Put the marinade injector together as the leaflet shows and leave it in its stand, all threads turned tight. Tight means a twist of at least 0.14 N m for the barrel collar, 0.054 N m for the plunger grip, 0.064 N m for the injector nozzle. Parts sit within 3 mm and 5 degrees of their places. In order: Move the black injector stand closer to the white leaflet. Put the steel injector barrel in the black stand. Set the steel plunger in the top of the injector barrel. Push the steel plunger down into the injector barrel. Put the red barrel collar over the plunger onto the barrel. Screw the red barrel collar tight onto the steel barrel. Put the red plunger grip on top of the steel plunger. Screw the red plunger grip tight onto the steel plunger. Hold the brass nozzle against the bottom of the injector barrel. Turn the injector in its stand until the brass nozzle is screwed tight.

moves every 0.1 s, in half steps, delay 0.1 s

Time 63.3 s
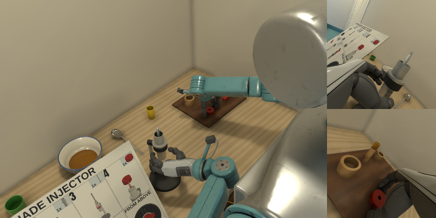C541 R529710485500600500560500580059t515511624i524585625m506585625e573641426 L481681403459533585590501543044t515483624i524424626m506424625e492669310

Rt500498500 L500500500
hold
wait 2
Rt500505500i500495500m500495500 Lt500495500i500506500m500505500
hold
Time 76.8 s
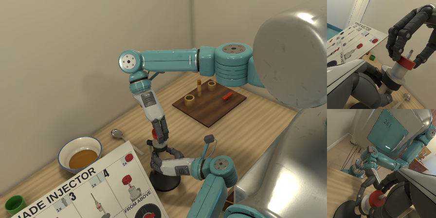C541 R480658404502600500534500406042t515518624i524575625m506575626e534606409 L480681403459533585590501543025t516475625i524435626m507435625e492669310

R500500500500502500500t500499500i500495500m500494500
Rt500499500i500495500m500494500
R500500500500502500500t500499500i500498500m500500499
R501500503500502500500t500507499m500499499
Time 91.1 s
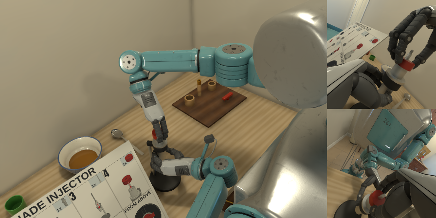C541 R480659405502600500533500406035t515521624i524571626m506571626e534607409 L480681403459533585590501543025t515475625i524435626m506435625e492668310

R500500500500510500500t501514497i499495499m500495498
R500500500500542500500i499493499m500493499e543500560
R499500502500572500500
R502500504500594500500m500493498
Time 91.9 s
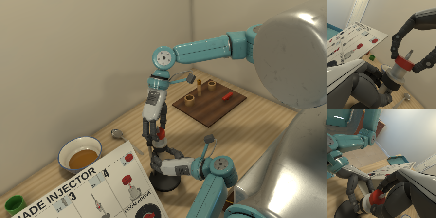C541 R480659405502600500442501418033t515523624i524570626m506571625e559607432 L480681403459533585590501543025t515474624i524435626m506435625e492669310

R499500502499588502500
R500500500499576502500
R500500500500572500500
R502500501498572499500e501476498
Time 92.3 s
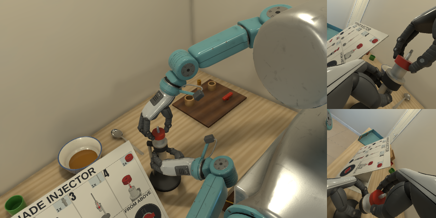C541 R480659405501600499404500473033t515522624i524570626m506571625e569594437 L480681403459533585590501543025t515474624i524435626m506435625e492669310

R502500501498574499500e496514500
R501500503499578502500
R499500502502590501500
R499500502500606500500
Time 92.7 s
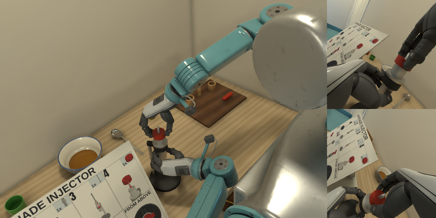C541 R480659405500600498404500529033t515522624i524570626m506571625e566596436 L481681403459533585590501543025t515474624i524435626m506435625e492669310

R499500502500616500500
R499500502500618500500e415506447
R501500503500620500500
R502500501500620500500e419516433
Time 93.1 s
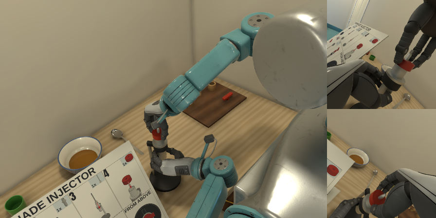C541 R480659405498600498459501591033t515522624i524570626m506571625e550599426 L480681403459533585590501543025t515474624i524435626m506434625e492669310

R502500501501618498500e426512430
R502500501501616498500
R502500501503584499500
R502500501503538499500
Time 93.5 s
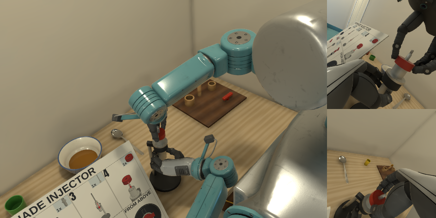C541 R480659405498600500534500594033t515522624i524570626m506571625e537603412 L480681403459533585590501543025t515474624i524435626m506435625e492669310

hold
hold
R501500503500498500500t502512498i500495499m500495499
Rt501505499i500498499m500498499
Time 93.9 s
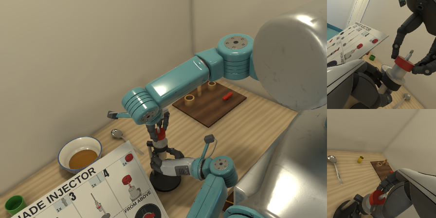C541 R480659405498600501538500593033t515522624i524570626m506571625e536603412 L480681403459533585590501543025t515474624i524435626m506434625e492669310

R500500500500498500500t500499500i500501500m500501500
R500500500500490500500
R499500502500450500500t500499500i500502500m500502500e522460525
R501500503500408500500t500498500i500503500m500502500
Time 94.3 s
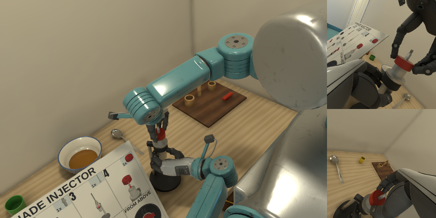C541 R480659405498600501523500597037t515520624i524571626m506572625e538600414 L480681403459533585590501543025t515475624i524435626m506435625e492669310

R502500501498386499500t500497500i500504500m500504500
R502502501498382499500t500496500i500505500m500504500
R500500500500382500500t500497500
R501500498500382500500t500499500m500502500e587492561
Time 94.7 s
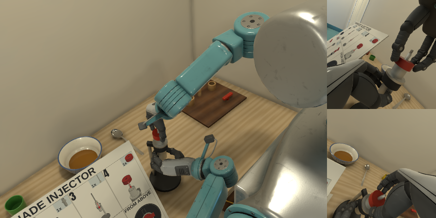C541 R480659405499600499444500583045t515516624i524576625m506576625e553595428 L480681403459533585590501543025t515475624i524435626m506435625e492668310

R500498500497380501500
R500498500497384501500e575494539
R497498501499398502500
R497498501499414502500
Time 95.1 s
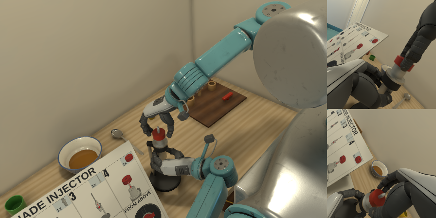C541 R480659405501600499401501515046t515516624i524577625m506577625e567594436 L481681403459533585590501543025t515474624i524435626m506435625e492669310

R497500501499422502500
R499500502499426502500
R499500502499426502500
R500500500500426500500e484534495
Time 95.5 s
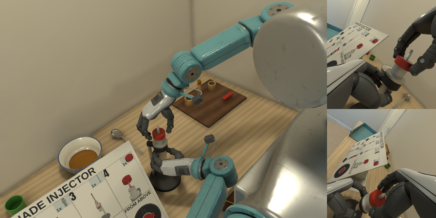C541 R480659405501600498408500462046t515516624i524577625m506577625e569598437 L481681403459533585590501543025t515474624i524435626m506435625e492669310

R501500498500418500500
R501500498500408500500
R499502497500398500500
R498500499502390501500e406518442
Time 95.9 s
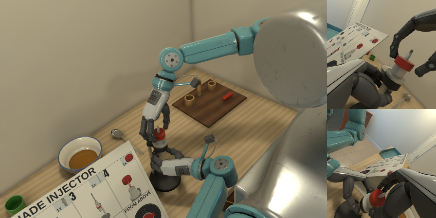C541 R480659405502600499441500419046t515516624i524577625m506577625e563604434 L481681403459533585590501543025t515474624i524435626m506435625e492668310

R498500499502390501500
R500498500500400500500
R500500500503410499500
R500500500503432499500
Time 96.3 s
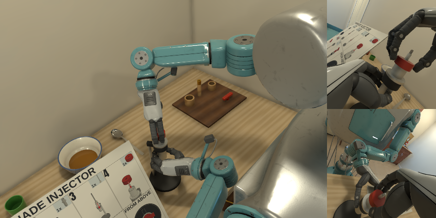C541 R480659405501600499520499402046t515516624i524577625m506577625e539607415 L481681403459533585590501543025t515474624i524435626m506435625e492669310

R500500500503466499500
hold
hold
hold
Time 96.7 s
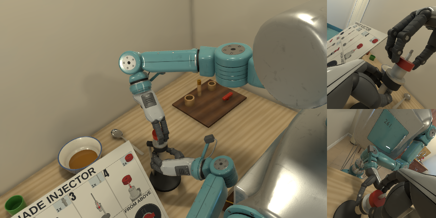C541 R480659405502600500535499406046t515516624i524577625m506577625e534606408 L481681403459533585590501543025t515474624i524435626m506435625e492669310

hold
R500498500t500503500i500497500m500497500
Rt500506500i500495500m500495500
R500498500500502500500i500495500m500495500
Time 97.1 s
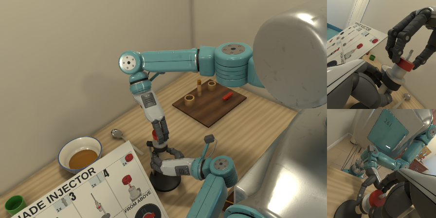C541 R480659405502600500534500406042t515518624i524575625m506575625e534606408 L480681403459533585590501543025t515474624i524435626m506435625e492669310

Rt500504500i500495500m500495500
R500500500500502500500t500504500i500495500m500495500
Rt500499500i500495500m500495500
R500500500500502500500t500503499i500499499m500499499
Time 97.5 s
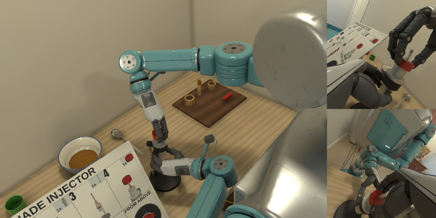C541 R480659404502600500533500406035t515521625i524570626m506570626e534606409 L480681403459533585590501543025t515474624i524435626m506435625e492669310

R500502500500508500500t501509498i499497499m500498498
R501502503500538500500t501515497i499496499m500496498e542498554
R502500501500570500500i499495499 Lt503485496m501507497
R502500501500592500500i499493499m500494499
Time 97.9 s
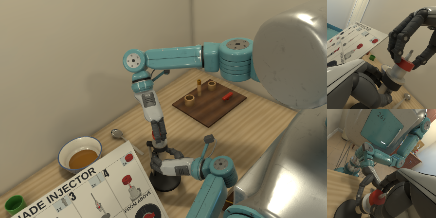C541 R480659405502600501508501400033t515523624i524571625m506571625e542606419 L480681403459533585590501543025t515474624i524435626m506435625e492669310

R500500500500604500500e603500585
R500500500499608502500
R500500500499608502500t502512498e588474555
R500500500499600502500e567452537
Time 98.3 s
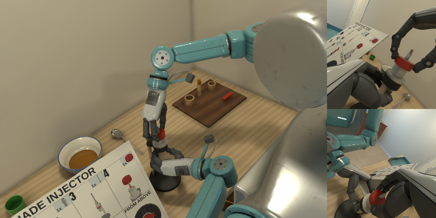C541 R480659405502600500437501422033t515522624i524570625m506571625e562604434 L480681403459533585590501543025t516474624i525435626m507435625e492669310

R500500500499586502500e542436519
R500500500499574502500
R502500501497570501500
R503502499497570501500e507468497
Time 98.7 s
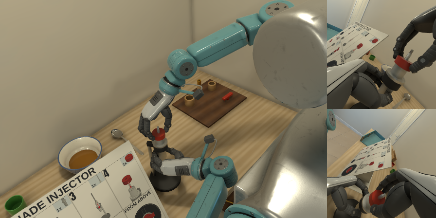C541 R480659405501600499405501469033t515522624i524570626m506570625e568591436 L480681403459533585590501543025t516474624i525435626m507435625e492669310

R501502498498568499500e502504501
R500502500500574500500e493540503
R499502502500590500500e477550495
R499500502499592502500
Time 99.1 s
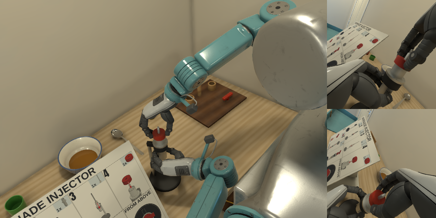C541 R480659405500600498403501523033t515522624i524570626m506570625e567596436 L481681403459533585590501543025t516475624i525435626m507435625e492669310

R499500502501558503500
hold
hold
Rt502511498i499494499
